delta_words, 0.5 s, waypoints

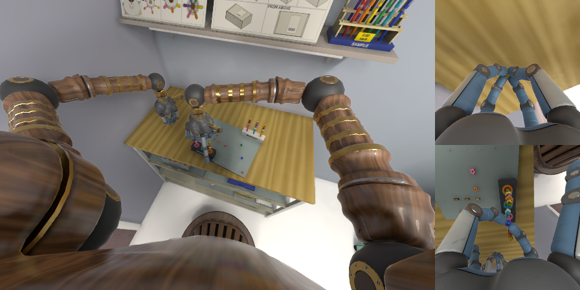R -82 639 445, 0 100 0, -97 0 -25, 11, tips 0 -15 163, 137 0 165, 0 15 163, -133 0 168. L -303 718 648, 0 100 0, 97 0 -22, 8, tips 0 13 178, 14 0 178, 0 -14 178, -14 0 178. Base. Camera 1618, 0 84 54, 100 0 0

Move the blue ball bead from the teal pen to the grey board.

R right 35 up 8 away 23 cw 3 close 11t500501498i495500504m500498498r501500500 L right 0 close 8t499495497i496500498m500506497r504501499 B500500500
